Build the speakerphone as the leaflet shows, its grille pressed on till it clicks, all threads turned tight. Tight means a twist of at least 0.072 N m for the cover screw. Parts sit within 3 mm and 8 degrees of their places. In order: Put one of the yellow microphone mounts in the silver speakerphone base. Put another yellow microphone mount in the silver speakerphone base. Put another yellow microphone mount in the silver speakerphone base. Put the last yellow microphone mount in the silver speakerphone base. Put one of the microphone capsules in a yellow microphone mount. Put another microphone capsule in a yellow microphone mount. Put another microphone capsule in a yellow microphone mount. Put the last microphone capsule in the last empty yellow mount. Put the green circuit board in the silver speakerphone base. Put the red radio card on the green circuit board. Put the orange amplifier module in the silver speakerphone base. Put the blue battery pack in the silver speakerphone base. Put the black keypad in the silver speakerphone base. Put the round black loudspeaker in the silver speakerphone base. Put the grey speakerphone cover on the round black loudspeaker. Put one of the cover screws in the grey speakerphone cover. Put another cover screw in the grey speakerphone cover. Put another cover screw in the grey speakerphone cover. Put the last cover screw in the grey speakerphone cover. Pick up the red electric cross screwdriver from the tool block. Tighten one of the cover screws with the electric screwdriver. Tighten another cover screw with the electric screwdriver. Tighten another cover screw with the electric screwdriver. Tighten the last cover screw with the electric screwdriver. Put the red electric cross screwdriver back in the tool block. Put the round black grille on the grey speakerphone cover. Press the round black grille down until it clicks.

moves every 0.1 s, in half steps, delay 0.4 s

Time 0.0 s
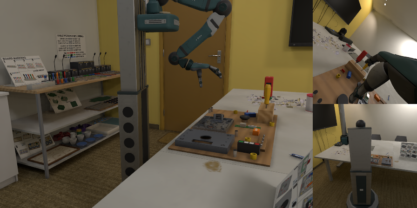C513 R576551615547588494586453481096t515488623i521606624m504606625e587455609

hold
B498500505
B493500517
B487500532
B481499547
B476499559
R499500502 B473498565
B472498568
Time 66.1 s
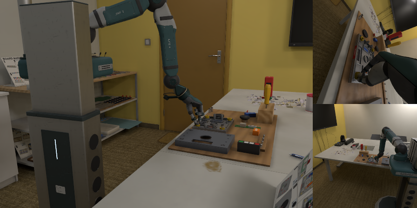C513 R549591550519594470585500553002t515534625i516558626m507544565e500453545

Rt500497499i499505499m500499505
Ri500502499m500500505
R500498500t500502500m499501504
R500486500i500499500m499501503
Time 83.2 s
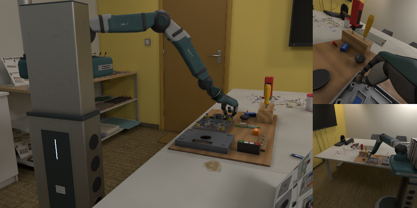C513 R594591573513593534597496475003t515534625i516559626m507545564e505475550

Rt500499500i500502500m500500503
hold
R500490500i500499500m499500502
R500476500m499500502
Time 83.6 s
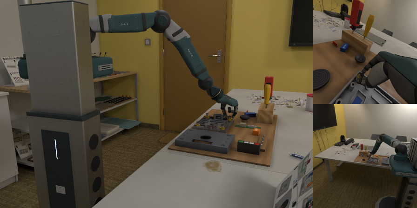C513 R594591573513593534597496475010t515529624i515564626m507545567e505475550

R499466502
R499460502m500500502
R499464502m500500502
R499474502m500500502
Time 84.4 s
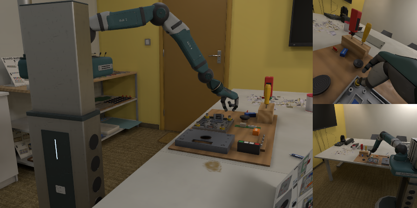C513 R593581573513593534597496475010t515529625i515564625m506544572e503467550

hold
B500500494
B500500481
R500500497 B500500466
B500500462
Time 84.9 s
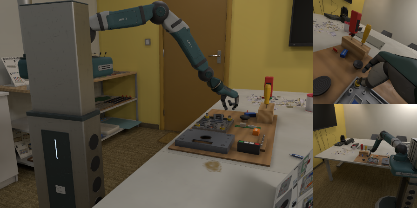C513 R593580574513593534597496475010t515529625i515564625m506544574e503466550

B500500472
B500500488
R500500503
hold
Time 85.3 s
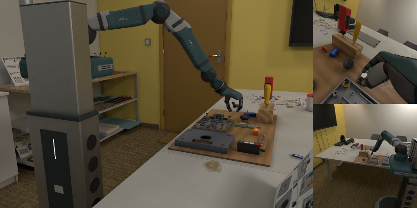C513 R597580561515593533595496468010t515529625i515564625m506544574e504466545

hold
R500500500
Rt500498500i499503501
Rt500488502i499515502
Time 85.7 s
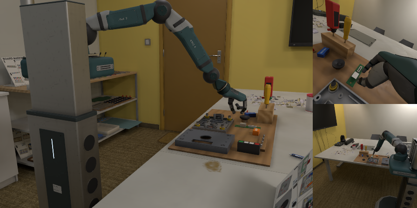C513 R598580555516593532594496465010t515529625i515564625m506544574e506466541

Rt500473502i499529501
Rt501465499i500534498
Rt500470496i501527496
Rt500483496
Rt500492498
R500500497
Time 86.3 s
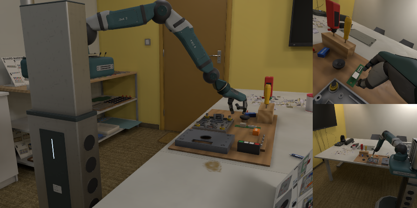C513 R598580555516593532594496465029t515518627i514579628m506544574e506466541

Rt500503501i500498501
R503502500t500511502i500489502
R506504502501502498500t500511501
R508506503502502497500t500512500i500487499
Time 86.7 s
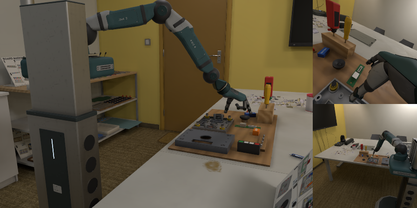C513 R598580555516593532594496465071t515489623i515605624m506544574e506466541

R509508505502502497500t500509496i500489493
R512510504505504497500t500510490i500489487
R518512504505504497500t501512483i501489484
R519516505505504497500i501490489
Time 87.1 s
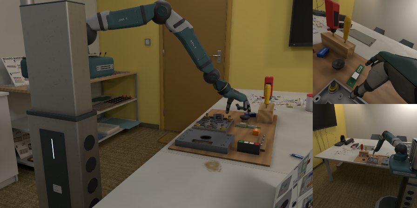C513 R599581555517593533593496464058t515497625i515596626m506544574e506467541

R519518505507504495500t501509492i501494496
R518516504505504494500t499502500i500499499m500500499
R515514504505504494500t500503498i500497499m500500501
R513516503505504497500t500502498
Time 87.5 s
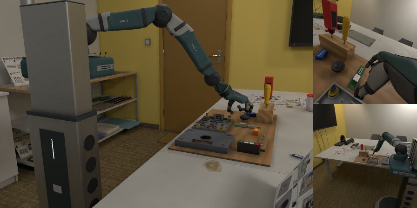C513 R602583556520592535592495462036t516511616i515580613m506544574e507471541

R510516503m500500501
R507514501502502497500t500500499
R504510501t500502499i500497499m500500498
R503510500t500499500i500499500m500500499
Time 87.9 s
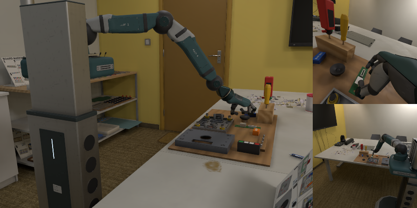C513 R606587557524589538591493459027t516517609i516575608m506544574e507477541

R500508500t500502500i500498499m500500499
R500508500i500502501m500500501
R500506500
R500504500
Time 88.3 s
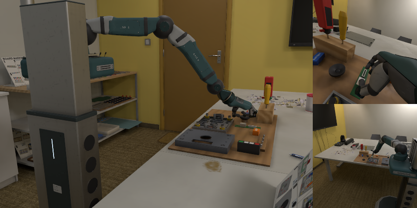C513 R608590557526588539590492457023t516519606i517572607m506544574e508482542

hold
hold
hold
hold
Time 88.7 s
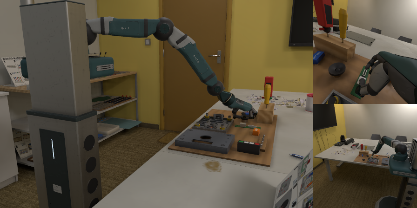C513 R608591557526588539590492457022t516521606i517572608m506544574e508484542

hold
R500500497
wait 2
R499512502
R498524503499498502500
R498530503
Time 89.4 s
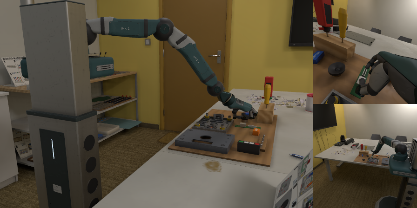C513 R608592557526588539590492457022t516522606i517573608m506544574e508484541

R497528500
R498522499
R500516500
hold
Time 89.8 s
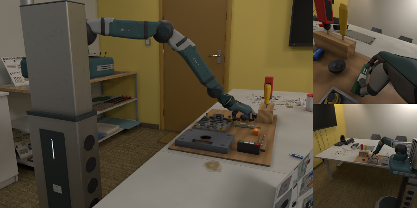C513 R608595557525588539590493458022t516522606i517573608m506544574e508486542

hold
hold
Rt501505501i501495500
hold
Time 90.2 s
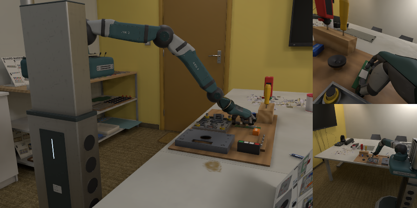C513 R607600558525588539590493458022t516522606i517573608m506544574e508491542

Ri500495499
Rt500502500i500495500
Ri500495500
Rt500498499i500499499
Rt500501498i500498498m500500498
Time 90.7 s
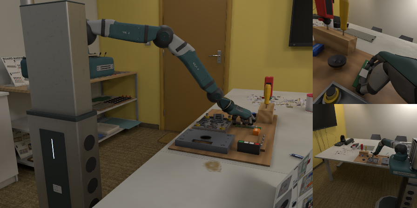C513 R607600558526588539590493458016t517525607i518568608m506544574e508492542

Rt500505497i501496497m500500497
R498492499i501495498m500500497
R494478498t501507498i501493498m500500497
R480462497m500500497
R459446493m500500497
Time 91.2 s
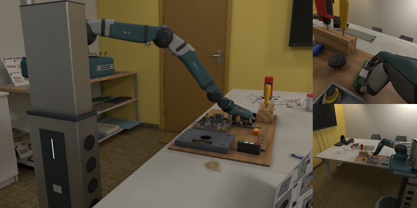C513 R607599558525588539590493458015t517525606i517566607m506544574e508492542

R443438491500500500500m500500497
R431436491m500500497
R426436490
R423436490502502501500i501492497m500500497
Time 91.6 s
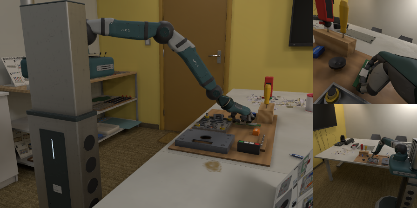C513 R605595557526588539590492458013t517527606i517566607m506544570e508485542

R428442491
R437450493
R445458495499500502500m500501498
R455466495
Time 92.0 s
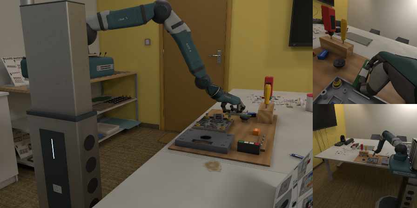C513 R591581555527588539590492457013t518527607i517566607m506544566e505463541

R468474498
R479482501
R487490500
hold
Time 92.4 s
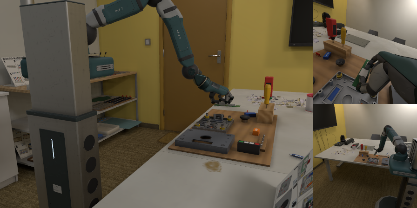C513 R577570552527588539590492456013t518527607i517566607m506544564e499447540

hold
hold
R500500503 B501500499
B504500499
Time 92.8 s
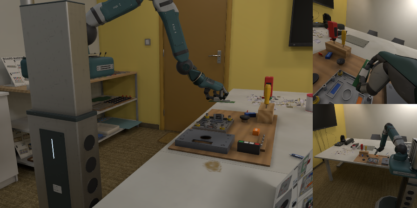C513 R572565552527588538590492456014t518527607i517566607m506545563e496442539

R499500502 B509500500
B514500500
B519500500
B524500500
B528500500
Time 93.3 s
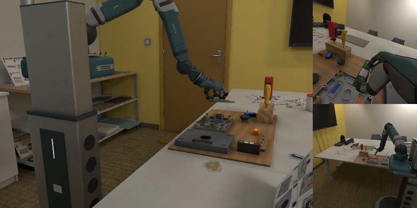C513 R572565552527588539590492456014t518527607i517566607m506545563e496442540

B532500500
B537500500
B541500500
B544500500
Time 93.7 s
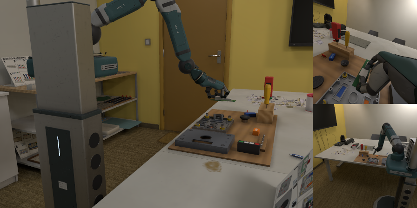C513 R575565560526588539590492456014t518527607i517566607m506545563e500442547

B548500500
B552500500
B556500499
B559500499
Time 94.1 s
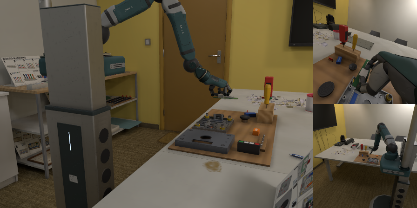C513 R583565574526588538590492456014t518527607i517566607m506545563e507442561

B561500500
B563500500
B566500500
B568500500
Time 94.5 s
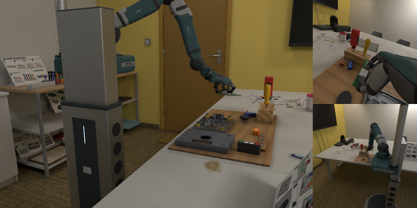C513 R593565594526588538590492456014t518527607i517566607m506545563e517442581

B570500500
B572500499
B572500499
B573500500
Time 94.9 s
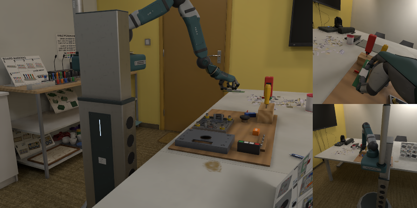C513 R606565619527588538590492456014t518527607i517566607m506545563e530442606

B574500500
B574500500
B573500500
B573500500
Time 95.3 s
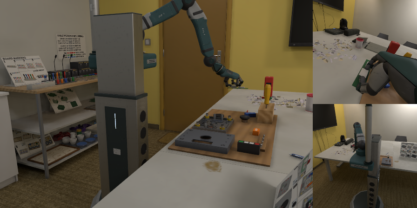C513 R620566647527588538589492456014t518527607i517566607m506545563e545442634

Rt499506497 B573500499
B571500499
B570500500
B568500500
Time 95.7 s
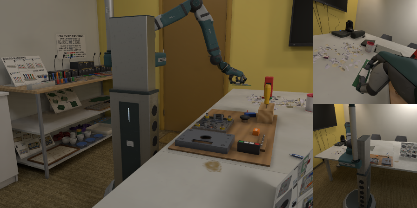C513 R636566676527588538589492456014t518527607i517566607m506545563e560442663

B566500500
B564500500
B562500500
B559500499
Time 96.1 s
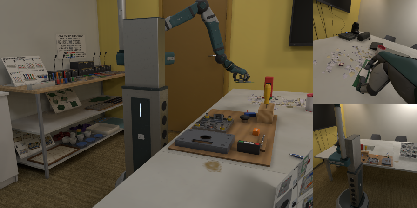C513 R650566704527588538589492456013t517527607i517566608m506545563e575442691

B555500499
B552500500
B549500500
B545500500
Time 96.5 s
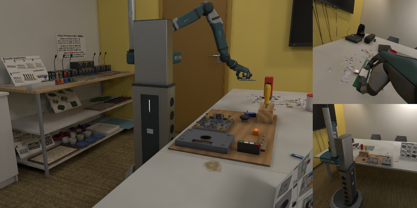C513 R663566729527588538589492456013t517527607i517566608m506545563e588442717

B541500500
B537500500
B532500500
B528500500
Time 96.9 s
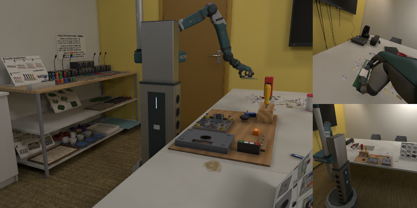C513 R674566749527588538589492456013t517527607i517566608m506545563e599442737

B524500500
B519500500
B514500500
B510500500
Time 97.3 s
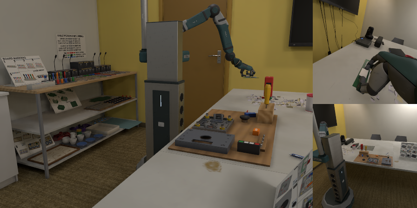C513 R682566764527589538589492456013t517527607i517566608m506545563e606442752

hold
B501500498
B500500493
B501500486
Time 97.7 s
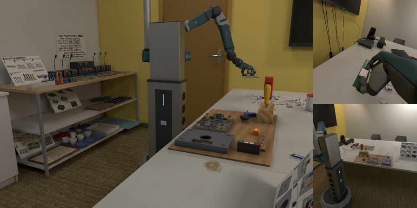C513 R686566772527588538589492456013t517527607i517566608m506545563e610442760

B502500479
R500500500 B502500473
B502500467
R500498497 B503500460
